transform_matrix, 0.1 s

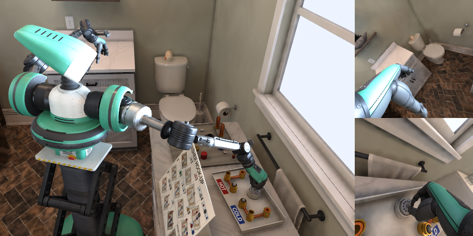R 92 -837 877, -1 1 -100, -28 -96 0, 1, tips 16 35 124, 16 58 125, 6 45 63, -10 42 56, -22 41 51. L 489 83 1238, 0 0 -100, -100 0 0, 96, tips 15 12 123, 21 -106 124, 4 -106 125, -13 -107 122, -28 -104 102. Base. Camera -918 -646 1884, 81 16 -56, 22 -97 4
right matrix: 0.959 -0.284 -0.005 0.092 -0.284 -0.959 0.006 -0.837 -0.007 -0.005 -1.000 0.877; gripper: 0.001; thumb: 0.016 0.035 0.124; index: 0.016 0.058 0.125; middle: 0.006 0.045 0.063; ring: -0.010 0.042 0.056; little: -0.022 0.041 0.051
left matrix: 0.001 -1.000 -0.002 0.489 -1.000 -0.001 -0.001 0.083 0.001 0.002 -1.000 1.238; gripper: 0.096; thumb: 0.015 0.012 0.123; index: 0.021 -0.106 0.124; middle: 0.004 -0.106 0.125; ring: -0.013 -0.107 0.122; little: -0.028 -0.104 0.102
base: 0.000 0.000 0.000

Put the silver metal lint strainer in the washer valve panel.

right matrix: 0.959 -0.284 -0.005 0.092 -0.284 -0.959 0.006 -0.837 -0.007 -0.005 -1.000 0.871; gripper: 0.000; thumb: 0.017 0.047 0.120; index: 0.018 0.048 0.121; middle: 0.006 0.045 0.064; ring: -0.011 0.042 0.057; little: -0.021 0.041 0.051
left matrix: 0.001 -1.000 -0.002 0.490 -1.000 -0.001 -0.002 0.083 0.002 0.002 -1.000 1.238
